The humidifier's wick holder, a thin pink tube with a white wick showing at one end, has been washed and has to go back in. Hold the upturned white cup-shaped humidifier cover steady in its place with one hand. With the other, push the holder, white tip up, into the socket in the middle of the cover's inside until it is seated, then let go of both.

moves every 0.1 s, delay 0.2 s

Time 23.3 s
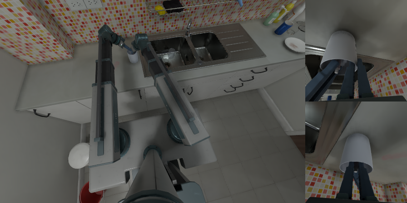C568 R457659423461581544426500433010e492608373 L454660434546582534440500580006e429608388

R500499499500500500500
hold
R499500500499500499500
R499502500498500498500
R499503500497500498500
R499502500498500498500
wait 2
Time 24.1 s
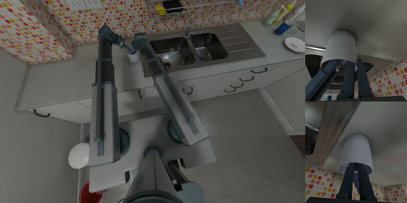C568 R457660424463584541426500433010e490608375 L454660434546582534440500580006e429608388

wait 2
R501499500
hold
R500499500
R500499500500500500500
hold
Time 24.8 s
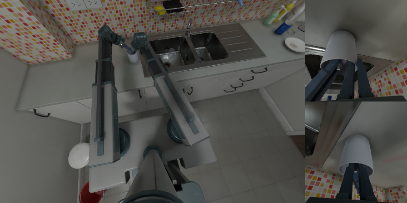C568 R457661424464584541426501433010e490608376 L454660434546582534440500580006e429608388

hold
R500498499500500500500
R500500500499500499500
R499501500498500498500
R499502500498500498500 L500499499500500500500
R499501500498500498500
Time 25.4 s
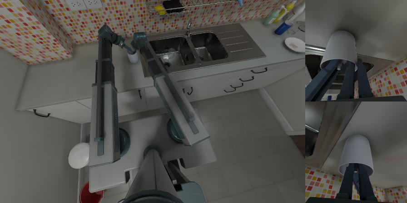C568 R457661424465585539426500433010e489608377 L454660434545582534440500580006e429608388

R499501500498500498500
R500501500
R500500500499500499500
hold
hold
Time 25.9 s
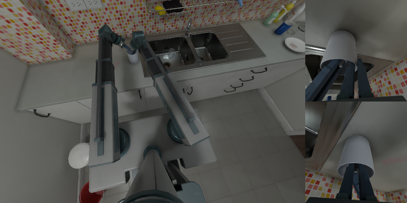C568 R456662425467587537426500433010e488608379 L454660435545583534440500580006e429608388

R500499500500500500500
R501498499
R501497499501500501500
R501496499502500501500
R501495498502500501500
R501495498502500501500 L501499499500500501500
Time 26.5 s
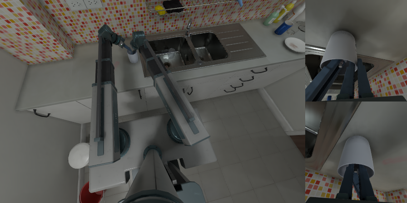C568 R456662425466586538426500433010e489608378 L454660435546582534440500580006e429608388

hold
hold
R500497500
R500498500500500500510 L501498498500500501512
R500499500500500500505
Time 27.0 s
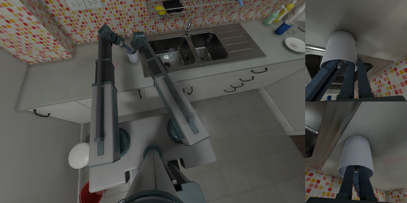C568 R457662424466586538426500433010e489608377 L454660435546582534440500580006e429608388

L501499499
hold
hold
R500498499500500500500
R500498499
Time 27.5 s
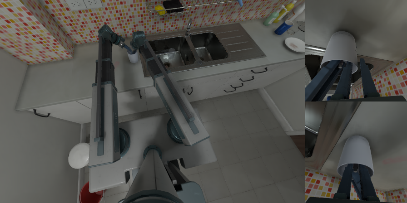C568 R457662425466586538426500433015e489608378 L454660434545582534440500580018e430608388

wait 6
R501496499 L500496499
R501491499e500493500 L500491499e499493500
R500484499e500486500 L500483499e499486500
R500477499e500480500 L500476499e499480499
R500471499e502478498 L500471499e498478498
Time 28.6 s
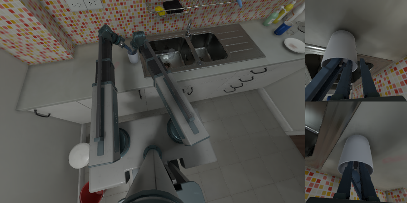C568 R457662425466586538426500433015e488608378 L454660434545583534440500580018e429608388

R501469499e503478497 L500469499500500500500e497478498
R501470499e502478498 L501470499e498478498
R500471499e501478499 L501472499e499478499
R500472499e500478500 L501472499e500478500
R500472499e500478500 L500472499e499478500
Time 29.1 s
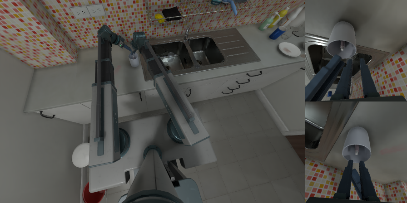C568 R457661425465585539426500433015e489608377 L454659434547581535440500580018e429608387

R500472499e500478500 L500473499e500478500
R500473499e500478501 L500473499e500478500
R500477499e498478503 L501477499e502478502
R500483499e498483504 L501483499e503483502
hold
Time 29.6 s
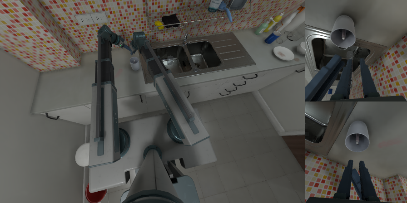C568 R456662425466586539426500433015e489608377 L454659434546582535440500580018e429608388

hold
hold
hold
hold
hold
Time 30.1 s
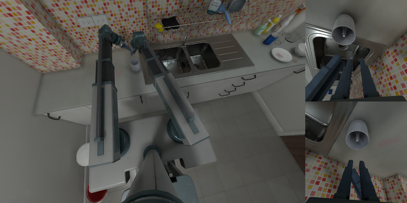C568 R456662425466586538426500433015e488608378 L454660434545582534440500580018e429608388

hold
hold
hold
hold
hold
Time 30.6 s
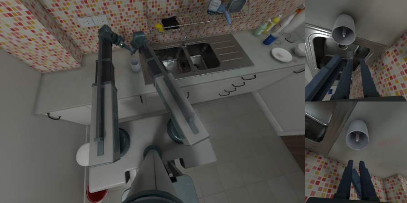C568 R456662425466586538426500433015e488608378 L454660434545582534440500580018e429608388

done
